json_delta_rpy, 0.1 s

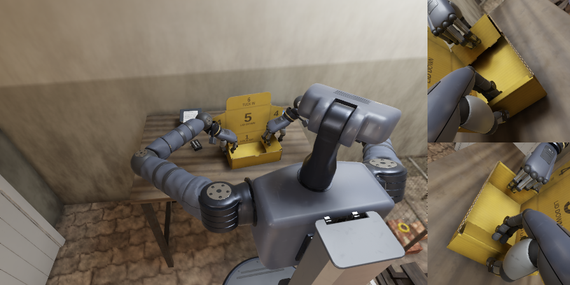R 519 -107 61, -1 1 -100, 2 100 1, 29, tips 15 26 124, 24 69 125, 6 72 124, -9 40 64, -21 40 58. L 513 110 44, 1 0 -100, -3 100 0, 3, tips 16 -35 124, 22 -53 125, 6 -53 124, -10 -43 56, -22 -41 51. Base. Camera -278 274 873, 72 -9 -69, -16 -99 -4

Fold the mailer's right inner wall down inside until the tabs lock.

{"right": {"position": {"x": 0.1, "y": -0.7, "z": -2.3}, "rotation": {"roll": -3.2, "pitch": 0.3, "yaw": 1.0}, "grip": 0.25}, "left": {"grip": 0.00}}
